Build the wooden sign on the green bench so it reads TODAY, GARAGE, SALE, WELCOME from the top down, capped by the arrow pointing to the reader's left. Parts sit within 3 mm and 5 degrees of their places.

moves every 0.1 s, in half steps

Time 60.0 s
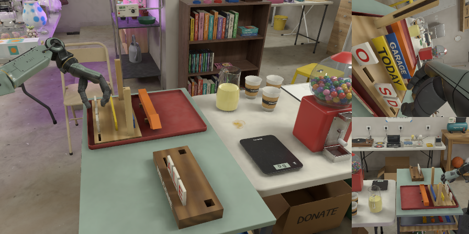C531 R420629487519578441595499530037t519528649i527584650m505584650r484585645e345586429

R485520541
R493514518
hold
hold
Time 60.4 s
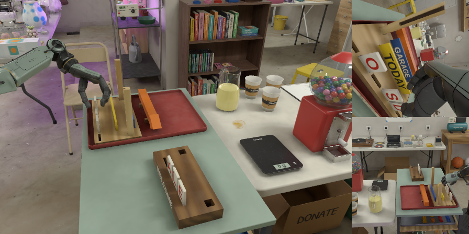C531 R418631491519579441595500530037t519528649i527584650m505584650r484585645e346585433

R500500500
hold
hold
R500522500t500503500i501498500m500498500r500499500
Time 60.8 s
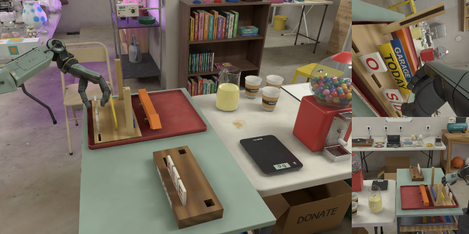C531 R418631491518579441595500530037t519528649i527584650m505584650r484585645e346586433

R500544500t500506500i501494500m500495500r500495500
R500548500m500495500
R500540500t500505500i500494500m500495500r500495500
R500524500500500500500t500504500i500494500m500495500r500495500
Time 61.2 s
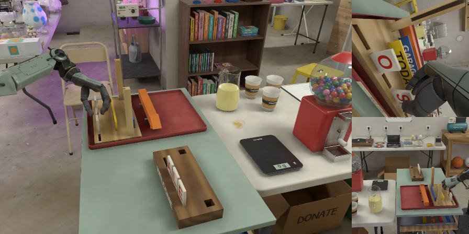C531 R418641491518579441595500530025t520534649i528578650m505579650r484580645e346585434

R500508500t500504500i500494500m500495500r500495500
Rt500504500i500494500m500494500r500495500
Rt500504500i500494500m500494500r500495500
Rt500504500i500494500m500494500r500495500
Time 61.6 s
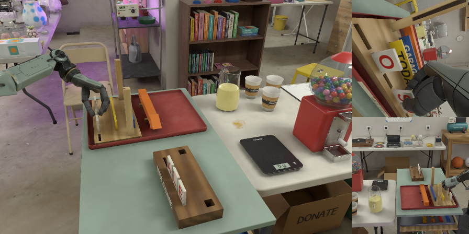C531 R418642491518579441596500530012t520540649i528570650m505571650r484573645e347585434

Rt500505500i500494500m500494500r500495500
Rt500505500i500494500m500494500r500495500
Rt500502500m500494500r500495500
Rt500503499i499496499m500499499r500494500
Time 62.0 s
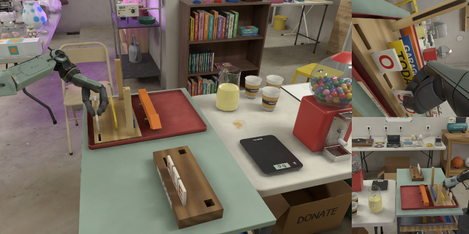C531 R418642491518579441596500530005t520541650i528565651m505565651r484566645e346585434

Rt501510496i499494497m500499498r500493500
Rt501516494i499492496m500498497
Rt501517494i500491496m500496498
Rt501515495i500490496
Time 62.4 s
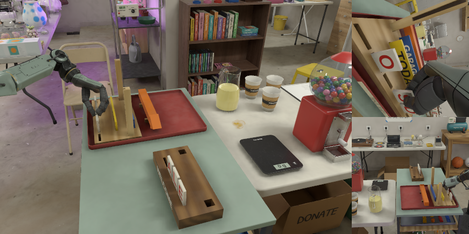C531 R418642491518579441596500530003t520544648i527566650m505566650r484561646e346585434

hold
R500494500
R500490500m501496498
R500482500
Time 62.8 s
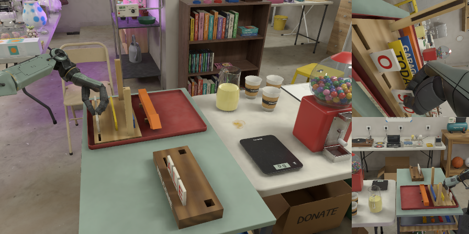C531 R418640491518579441595500530003t520544648i528565650m505566650r484560645e346585434

R500474500
R500470500
R500472500
R500482500
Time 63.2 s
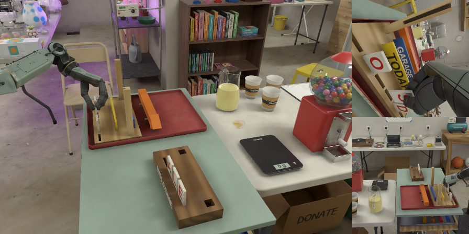C531 R418635491518579441595500530003t520544648i528565650m505566650r484560645e346585433

R500492500
hold
hold
hold
R482492489
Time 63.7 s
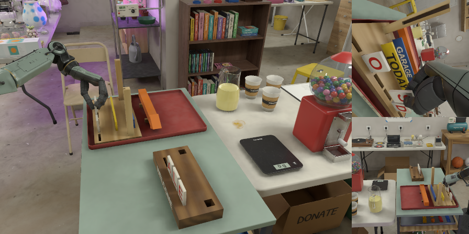C531 R418634491518579441595500530003t520544648i528565650m505566650r484560645e346585433

R466482472
R475482443
R497484417500500498500
R513488402
